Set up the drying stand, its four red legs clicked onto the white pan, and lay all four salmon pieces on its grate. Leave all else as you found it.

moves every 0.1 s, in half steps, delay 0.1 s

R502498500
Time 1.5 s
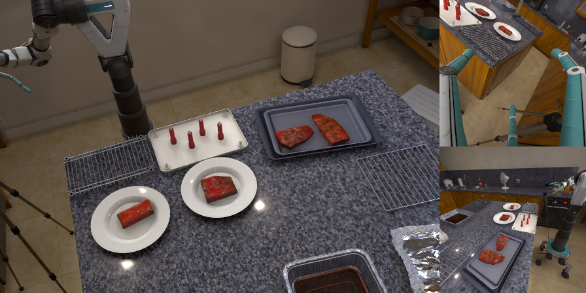C548 R278769560559543432423505436175t500404700i583548700m417548700e271790672

B500503500
B499511500
B498522500
B497533500
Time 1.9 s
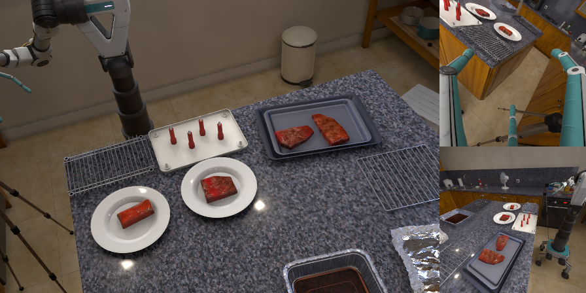C548 R279770560559543432423505436175t500404700i583548700m417548700e273790673

B496543500
R514494501 B495551500
B495557500
B495562499
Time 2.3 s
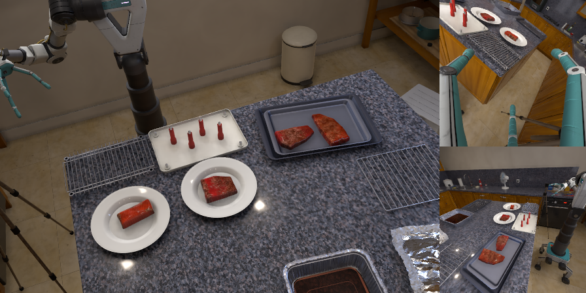C548 R299769565559543432423505436175t500404700i583548700m417548700e290791677

B494565499
B493566500
B494565500
B494564500
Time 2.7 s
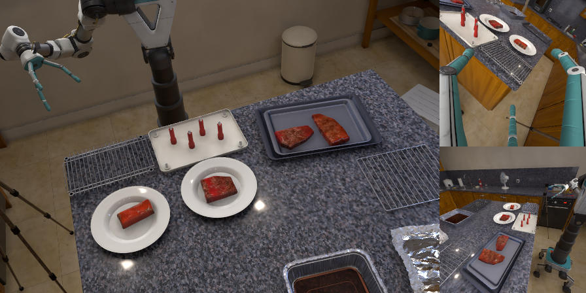C548 R327769573559543432423505437175t500404700i583548700m417548700e317791684

B495560499
B495555500
B496547500
B496539500
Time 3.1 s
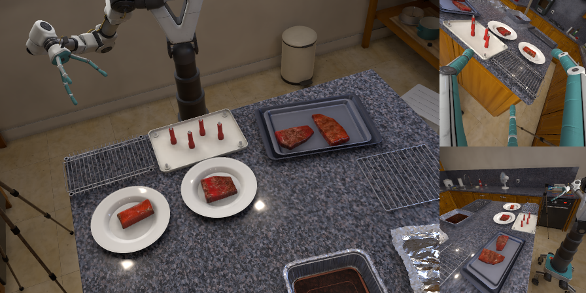C548 R352769579559543432423505437175t500404700i583548700m417548700e343790690

B497529499
B498519500
hold
hold
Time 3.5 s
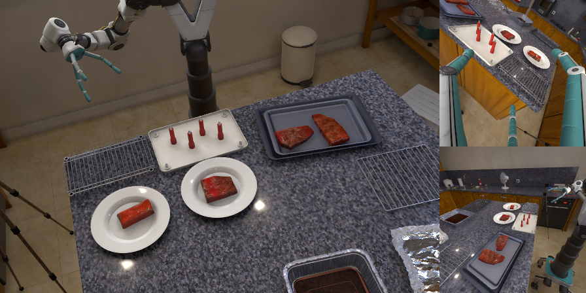C548 R363769582559543431423505437175t500404700i583548700m417548700e356790693

hold
hold
hold
hold
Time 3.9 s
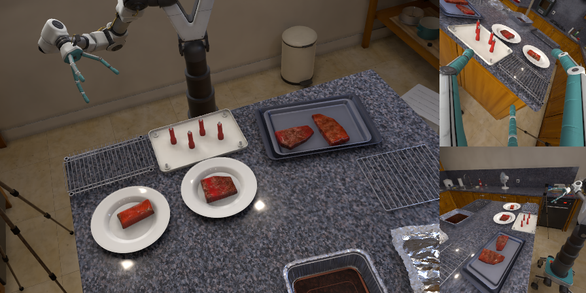C548 R361770581559543432423505437175t500404700i583548700m417548700e355790693

hold
hold
hold
hold
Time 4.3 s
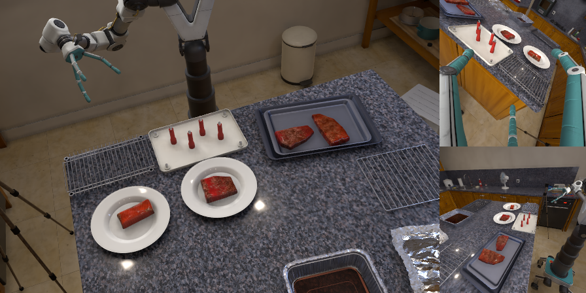C548 R362769581559543432423505437175t500404700i583548700m417548700e356790694

hold
R504496498
R506492496500500496500
R512486491502500492500
R515478485501500486500
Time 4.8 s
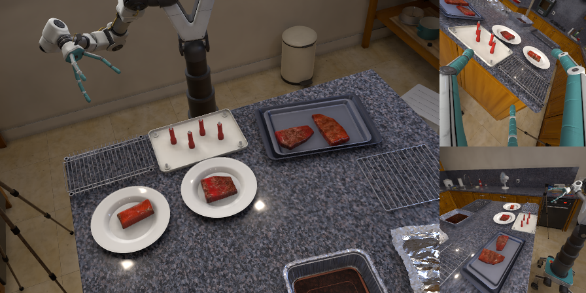C548 R363768581559542432423506437175t500404700i583548700m417548700e356790693

R521468479503500482500
R527460474503500476500
R532452472504498470500
R536444468506498466500
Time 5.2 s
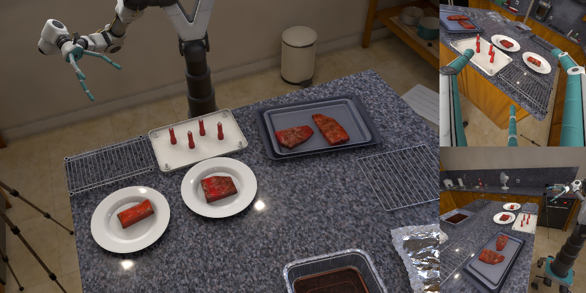C548 R367761577565535433425518437175t500404700i583548700m417548700e353791688

R542438466510496461500
R548436463514494457500
R556434463519490453500e474504437
R566434462523486451500e478506427
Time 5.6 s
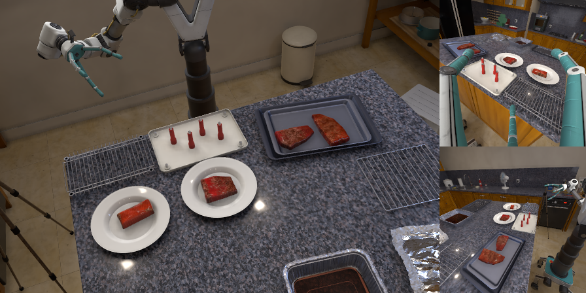C548 R374751571573524436433538437175t500404700i583548700m417548700e349791682

R580440461529482452500e483510417
R596450461535480454500e491512408
R610462462540476462500e498514400
R622472465542474470500e506516393
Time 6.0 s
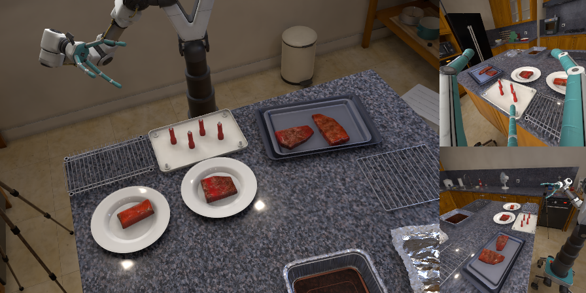C548 R389741565585512448455566441175t500404700i583548700m417548700e346792669

R631480473543472478500e514512389
R637484480545470483500e518510387
R642486488546470491500e520502385
R644486496546470497500e519494383
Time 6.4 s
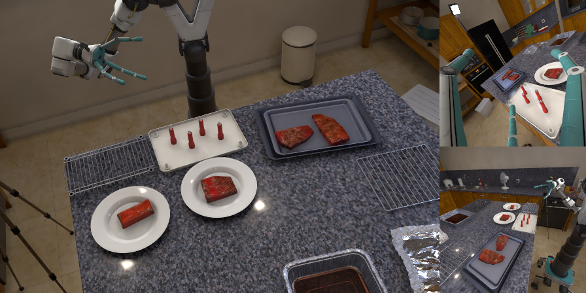C548 R416737561595511470476587458175t500404700i583548700m417548700e348794644

R645486506546472503500e519486383
R643488516549476509500e520480385
R638490524549478515500e520472385
R632494533547482521500e520462387
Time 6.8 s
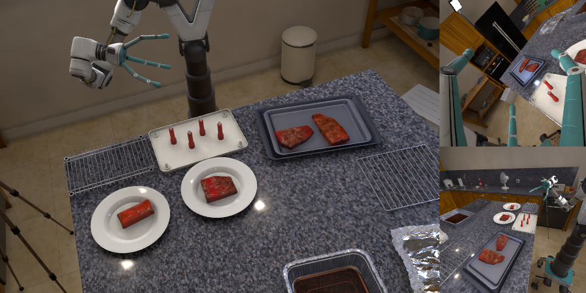C548 R441736564597521490477596481175t500404700i583548700m417548700e351791622

R624500537546484525500e520454391
R617508541544490532500e518446397
R605516544540494536500e516440401
R595524545538500540500e513432407
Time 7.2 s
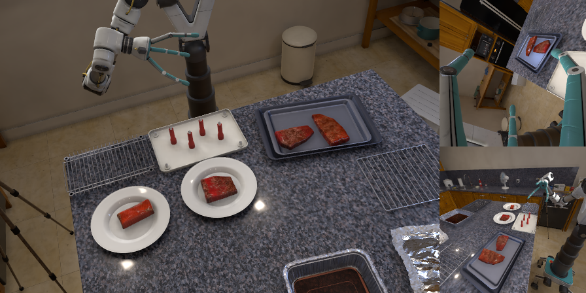C548 R459738570593536504464593502175t500404700i583548700m417548700e354784607

R581532546534506542500e511428415
R568538542533512544500e510422421
R554544537529518544500e508416429
R542548530525522547500e504412434
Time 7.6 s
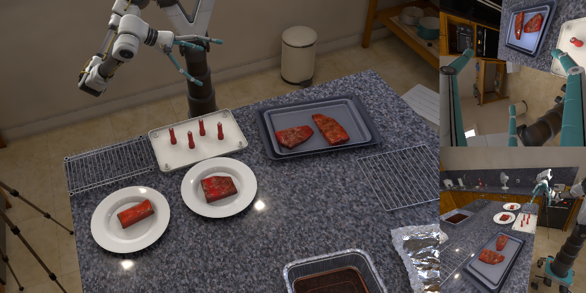C548 R473747578579560511440575525175t500404700i583548700m417548700e358768586

R529552522521528545500e503412444
R519552515516530543500e501414450
R508554508512534541500e500414458
R498552500510538539500e498414464
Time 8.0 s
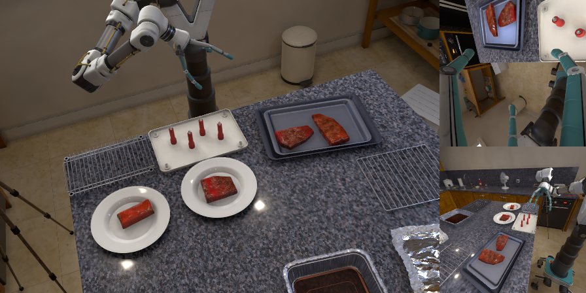C548 R476756580564576507429556542175t500404700i583548700m417548700e359756578

R490550495506540538500e496416470
R481548489504540536500e495418476
R475544485500540532500e493422482
R471540482500540528500e491426486
